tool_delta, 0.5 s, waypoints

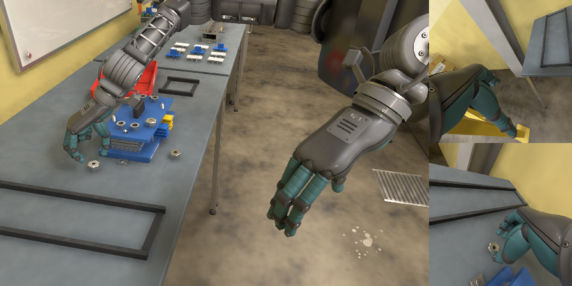R -275 484 645, 1 100 0, -89 1 -45, 38, tips 15 20 124, 23 73 125, 6 73 125, -10 40 66. L 146 304 324, 0 100 0, 85 0 53, 96, tips 15 12 123, 21 -106 124, 4 -106 125, -12 -107 122. Base. Camera 533, 3 56 83, 100 -5 0

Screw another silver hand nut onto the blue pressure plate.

R495500536500500519500t500500500i500500500m500501500r500500500 L500500500 B500500500
